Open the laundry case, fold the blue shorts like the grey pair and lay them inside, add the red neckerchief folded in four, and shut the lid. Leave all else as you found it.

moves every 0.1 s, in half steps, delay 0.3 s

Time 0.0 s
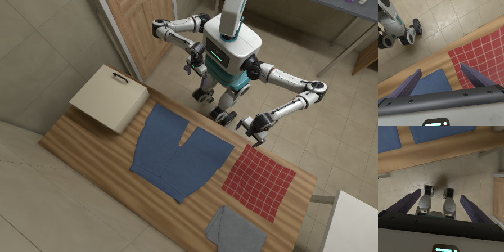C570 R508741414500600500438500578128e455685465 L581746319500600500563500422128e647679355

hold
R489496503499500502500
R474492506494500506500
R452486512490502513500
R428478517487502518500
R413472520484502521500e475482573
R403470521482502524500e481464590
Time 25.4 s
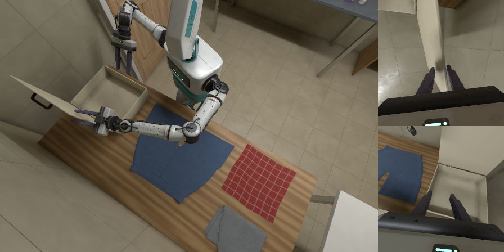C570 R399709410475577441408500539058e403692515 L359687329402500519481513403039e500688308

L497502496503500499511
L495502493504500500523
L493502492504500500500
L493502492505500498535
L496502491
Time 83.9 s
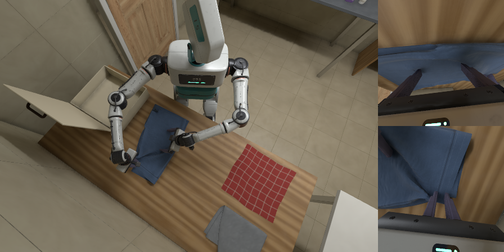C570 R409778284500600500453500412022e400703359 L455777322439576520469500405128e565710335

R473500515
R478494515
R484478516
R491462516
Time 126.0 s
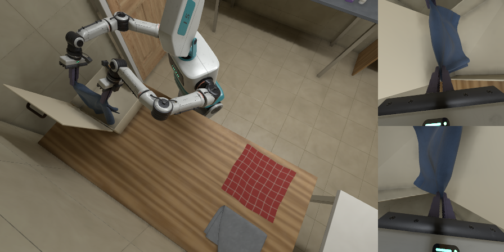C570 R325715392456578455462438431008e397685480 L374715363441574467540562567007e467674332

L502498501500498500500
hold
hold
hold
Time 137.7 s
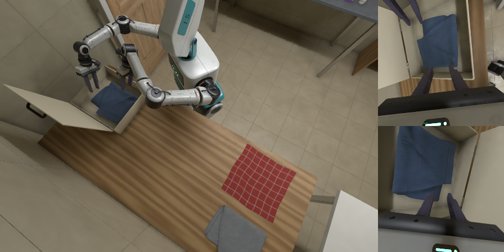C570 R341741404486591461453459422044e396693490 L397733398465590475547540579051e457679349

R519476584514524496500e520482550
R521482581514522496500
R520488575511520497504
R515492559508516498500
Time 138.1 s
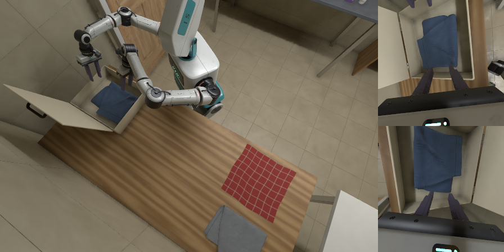C570 R344736420482594471441466427048e399689498 L397733398465590475547540579051e457679349

R511496541506510497500
R505498519
hold
hold
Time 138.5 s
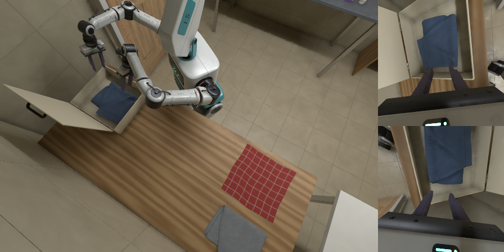C570 R348732435480596481430472435052e403688507 L397733398465590475547540579051e457679349

hold
hold
B499500503
B495500513
B488500528
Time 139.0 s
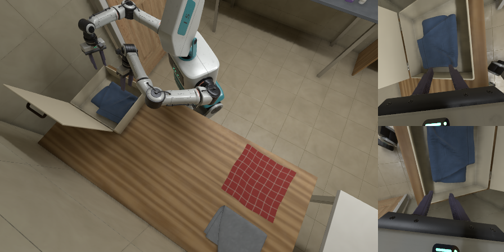C570 R349732438481597482428474435052e404688508 L397733398465590475547540579051e457679349

B482499542
R504498497 L504498497 B478499554
L501500498500498500500 B474499563
R500500496 B471498569
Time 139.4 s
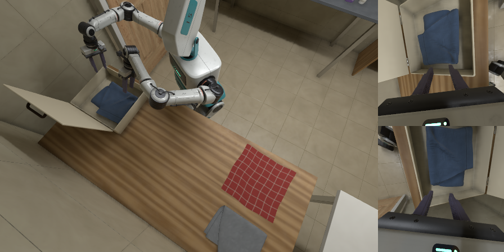C570 R351732430482597481432474431052e402688505 L402734393466590473542540581051e462679348

R501498498 B470498572
L502500501 B471498572
B472498569
B474498563
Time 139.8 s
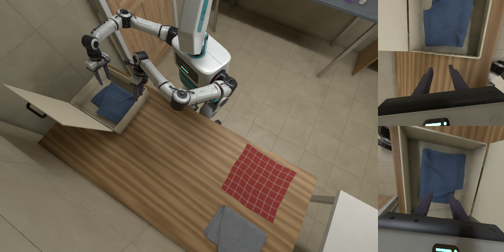C570 R366732402487597478449474418052e399687485 L423733377473590466522540589051e494679347

B478499554
B483499542
R497502501 L497500501 B489500528
B495500513
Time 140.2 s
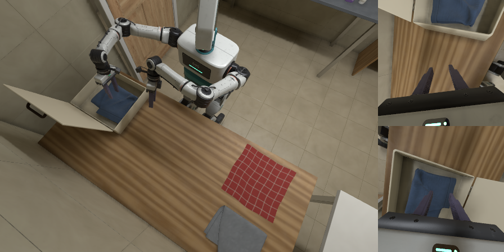C570 R382732383491597476464474410052e399687472 L443733368480590462506540591051e515679350

R496500503 L497500501 B499500505
B500500507
B500500514
R503500499 B500500522
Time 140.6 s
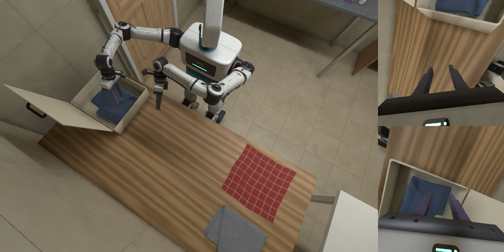C570 R389732376492597475471474408052e400688464 L451733365483590460500540591051e526679353

B500500529
R501500498 B500500535
R501500498 B500500541
B500500547
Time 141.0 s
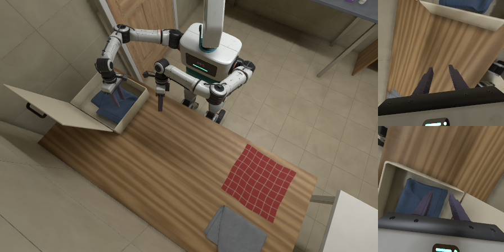C570 R392732369494597475475474407052e400688459 L455733361485590459495540591051e530679353

R501500498 L501500498 B500500553
B500500559
B500500563
L502500501 B500500567
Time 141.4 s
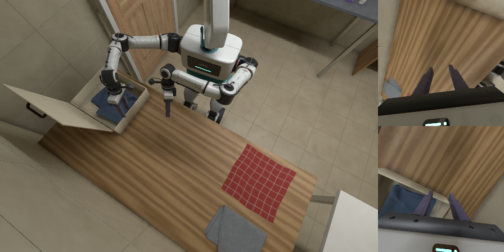C570 R406732348498597474490474404052e400688437 L469733350491590457481540590051e546679354

B500500571
B500500575
R503500499 B500500578
B500500581
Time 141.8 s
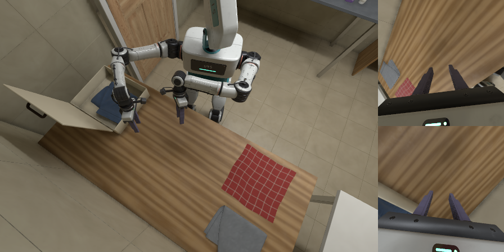C570 R426732327502597474507474404052e403688417 L487733340499590457466540585051e559679357

B500500583
B500500584
B500500584
B500500584
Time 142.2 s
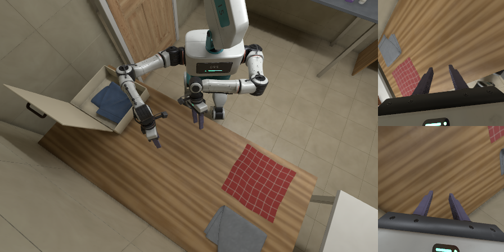C570 R458732305508597476529474408052e414687388 L514733333509590458447540574051e580679366

B500500583
B500500582
B500500581
B500500579
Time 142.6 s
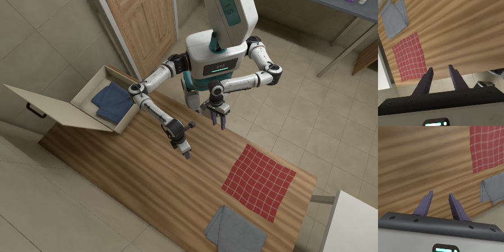C570 R497732291514597479552474418052e434687360 L544733332519590461430540559051e600679380

B500500576
B500500573
L500500500 B500500569
B500500564
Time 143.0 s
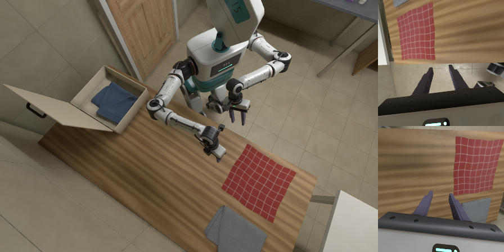C570 R536732287519597483570475433052e458687338 L572733338528590467418540540051e615679399

R498500499 B500500559
B500500555
B500500549
B500500543
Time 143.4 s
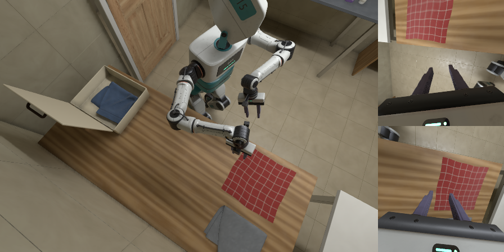C570 R569732291522597487582474449052e483687325 L594733348534590473411540522051e623679417

R498500499 L498500499 B500500537
B500500530
B500500523
B500500517
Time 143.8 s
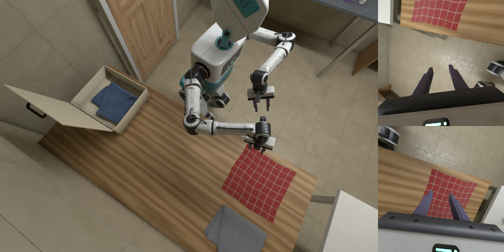C570 R593732298524597490589474463052e506688318 L609733359538590479409540508051e627679434

R497500498 L498500499 B500500510
B501500504
B506500500
B515500499
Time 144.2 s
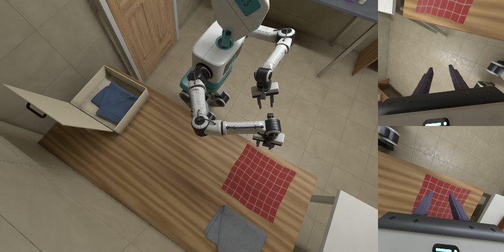C570 R601732302524597492591474467052e512688317 L613733363539590481409540503051e628679438

B525500500
R503502499 B534500500
B542500500
L501500498500502500500 B549500500
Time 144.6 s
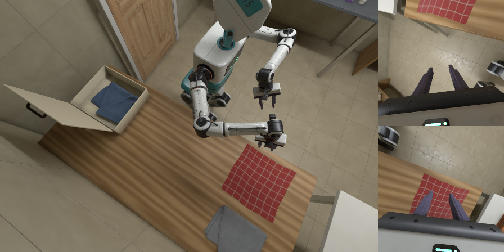C570 R604732299525597492591474468052e515688315 L617733361539590481409541503051e630679437

B555500500
B560500500
B564500500
B567500500
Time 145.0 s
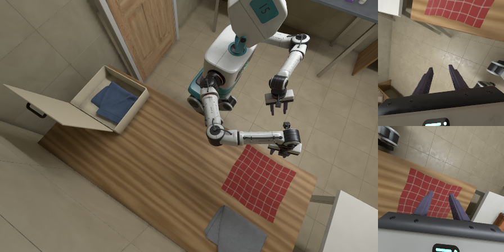C570 R620732289525597492591474468052e529688305 L633733350539590481409541504051e644679427

B569500500
B569500500
B567500500
B565500500
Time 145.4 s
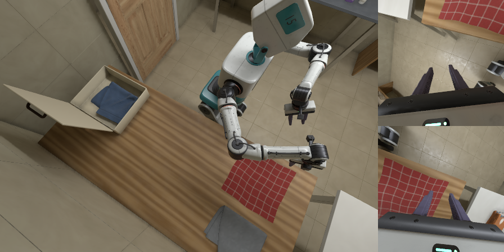C570 R643732272525597492591474468052e552688289 L656733334539590481409541504051e667679412

B561500500
B556500500
B550500500
B544500500
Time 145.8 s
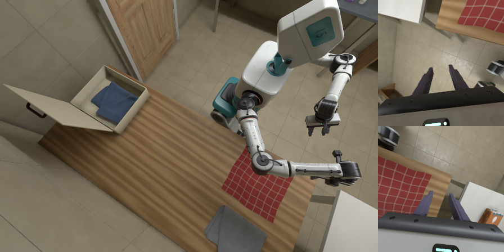C570 R670732254524597492591474468052e582688269 L683733315539590481409540504051e697679391

B536500500
B527500500
B517500500
B508500500
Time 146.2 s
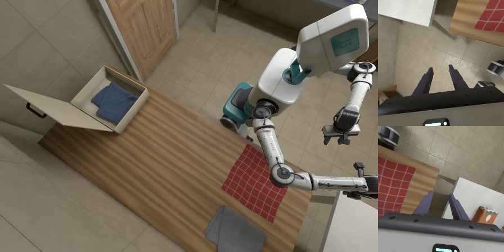C570 R687732243524597492591474468052e598688258 L699734304539590481409540504051e713679380

B502500497
B501500489
B502500479
B503500469
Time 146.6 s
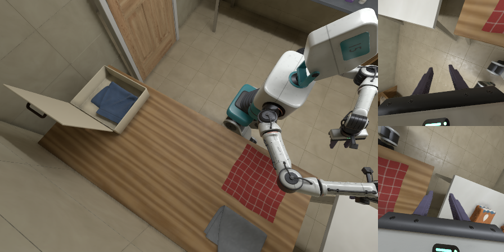C570 R690732240524597492591474467052e602688255 L703733301539590481409540504051e717679377

R498500499500502500500 B504500459
L498500499 B506500450
R498500499 B507500443
B507500437
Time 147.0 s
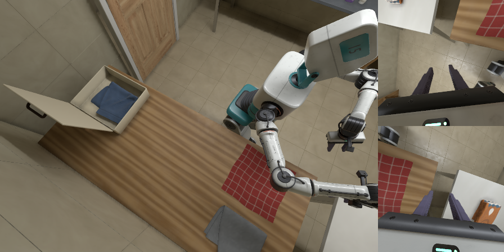C570 R677732234523597489587474459052e591688257 L696733294537590477409541512051e717679368

R498500499 L498500499 B507500431
B507499426
B507499422
B508499420
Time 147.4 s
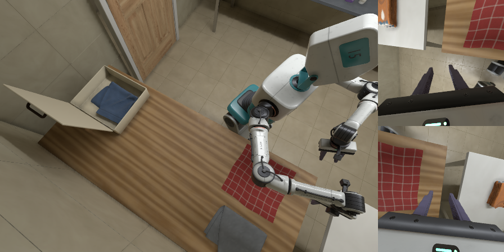C570 R654732226521597486580474445052e575688261 L682733282533590472412541526051e715679354

R499500502 B508500420
B508500421
B508500423
B508499426
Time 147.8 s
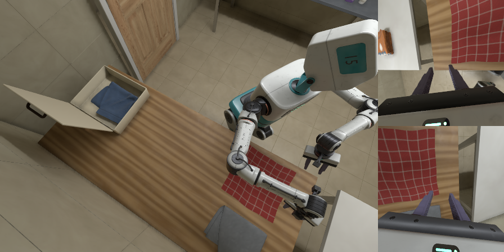C570 R617732220518597481564474428052e549688273 L657733268526590465421541546051e707679331

B507499430
B506499436
B506500442
L502500501 B505500450
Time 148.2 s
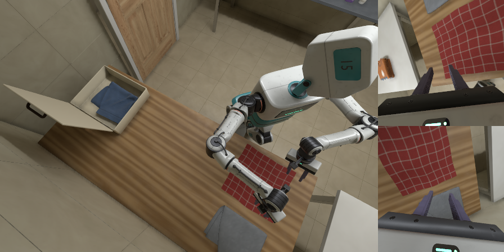C570 R577732225512597477544474414052e523688296 L629733261516590459436541565051e691679307

R501500498 B504500459
R503500499 B503500468
R503500499 B502500478
L503500499 B501500488
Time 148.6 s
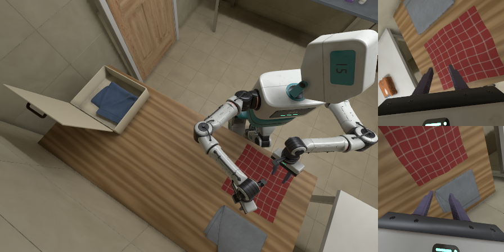C570 R557732232509597476531474409052e514688308 L612733260510590458446541573051e681679297

R503500499
hold
hold
hold
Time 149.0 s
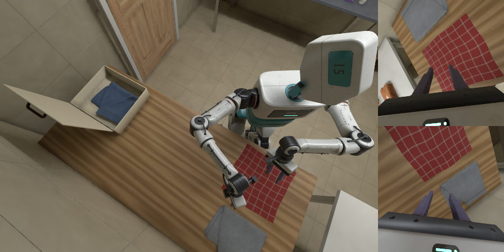C570 R549732235507597475526474407052e509688315 L606733260507590457450541576051e676679293

hold
R504500509500504500500 L506500497503504499500
R509502521503508499500 L513502493503510499500
R513502535504514500500 L521504487505518498500
R518506545507520499500 L529504482511524497500
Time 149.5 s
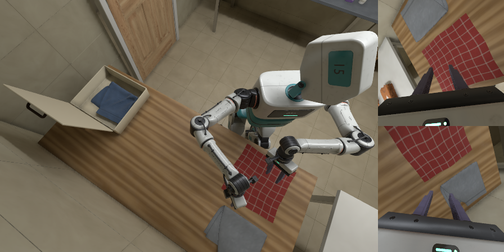C570 R549732235507597475526474407052e510688315 L606733260507590457450541576051e676679293

R522512554507524499500 L534508480514528496500
R525518558509526500500 L537512479513532498500
R525522558509526500500 L537518479513534498500
R526526556510526499500 L536520477514534496500
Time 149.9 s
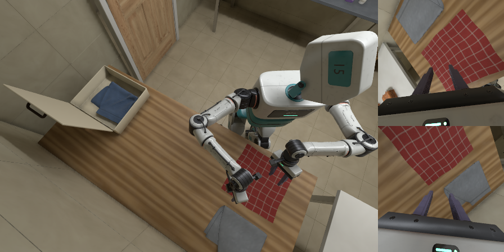C570 R552733242505597477516477404052e508688317 L610734258504592461460537584051e682681291

R522532554510528499500e493502508 L533522477514532496500
R522534551510528499500e497498505 L533526477512532495500
R523536549510526499500 L532530479512534495500
R522538547510526499500 L531532478514534496500
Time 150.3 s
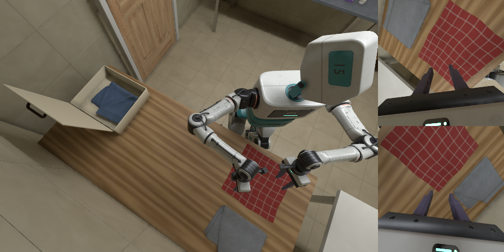C570 R558738254501598482497482402052e506689319 L618738253497595470484529594051e692685290

R521542544510528499500 L531534478514532496500
R520542541507528499500 L528536479514532496500
R521544540507526499500 L528540479514534496500
R520548539508524498500 L526544478512534495500
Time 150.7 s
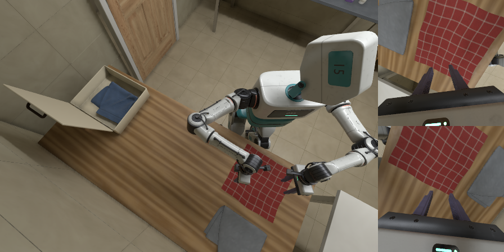C570 R563745265499599489477489403052e506689319 L625744248494598481509520598051e698691289

R520558534508520498500 L524552477510532494500
R517564530506516497500 L523562479508530493500
R517568528505514496500e500518496 L522574481507526492500
R513564521504514497500e501518494 L519580483504520493500
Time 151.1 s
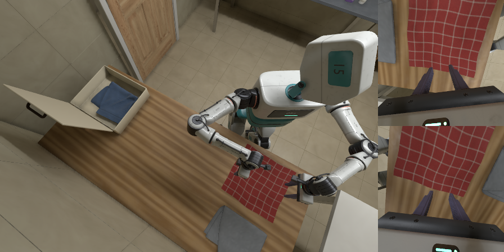C570 R567755274498600495458494410052e506692318 L631752243494600492533509594051e698696288

R510550515504510497500e500514496 L512568486503516495500
R506534510504506497500 L509546492502510497500
R502516505 L505520496501504498500
R502504501 L501506498
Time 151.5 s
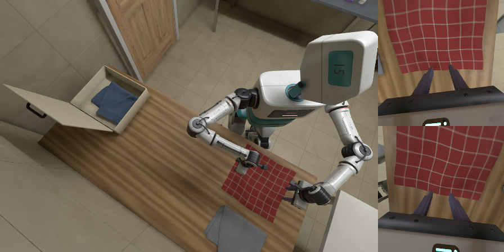C570 R571770279499600499447498415052e506696317 L636768239498600499551502586051e695704287

hold
hold
R501508498 L498508499
R501518498 L498518499
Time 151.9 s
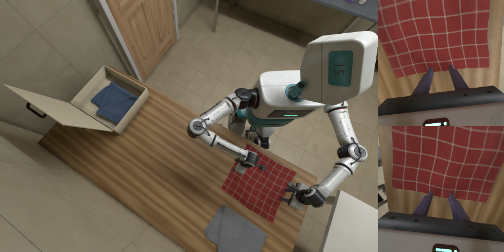C570 R572774281500600500445500417052e506697316 L637774238500600500555500583051e694707287

R498522499 L498522499
R498518499 L498518499
R500514500 L500516500
R502512501 L500512500
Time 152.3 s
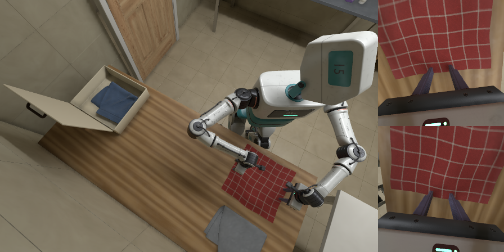C570 R572777280500600500445500417052e507698316 L637777237500600500555500584051e693708287

R500510500 L500510500
R500508500 L500508500
R500508500500500500500 L500508500
hold
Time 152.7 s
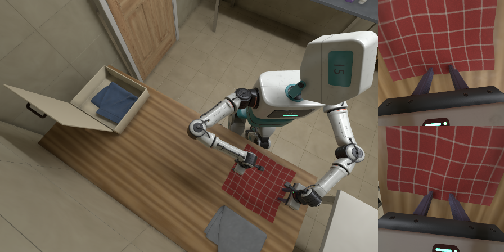C570 R572779280500600500445500417052e507699315 L636779237500600500555500584051e693709287

hold
R500508500500500500494 L500508500500500500495
hold
hold
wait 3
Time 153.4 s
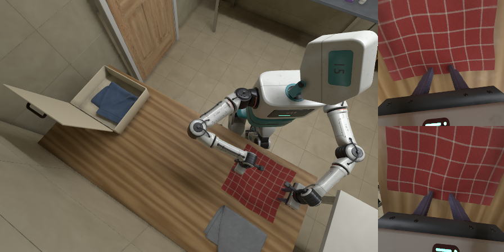C570 R572779280500600500445500417052e507700315 L637779237500600500555500584050e693709287

R498508499500500500494 L500508500500500500494
hold
hold
hold
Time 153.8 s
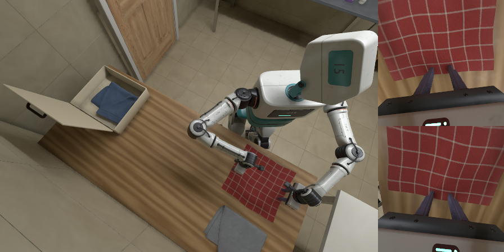C570 R572779280500600500445500417040e507700315 L636779237500600500555500584040e693709287

R498508499500500500494 L500508500502500501494
hold
hold
hold
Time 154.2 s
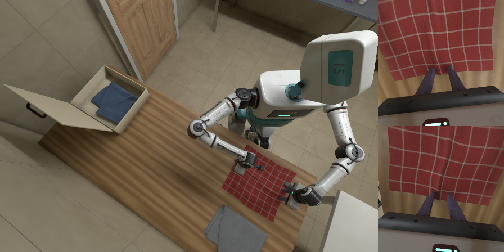C570 R572779280500600500445500417034e507700315 L637779237500600500555500583034e693709287

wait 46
R498508499500500500493 L500508500500500500493
hold
hold
hold
R499508502500500500494 L500508500502500501494
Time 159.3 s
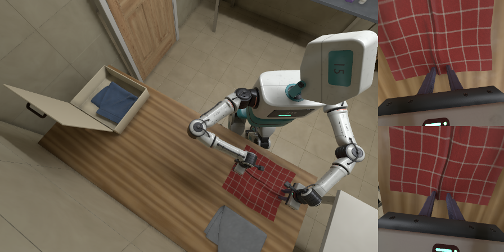C570 R572779280500600500445500417034e507700316 L637779237500600500555500583033e693710287

hold
hold
hold
R498508499502500501493 L500508500500500500493
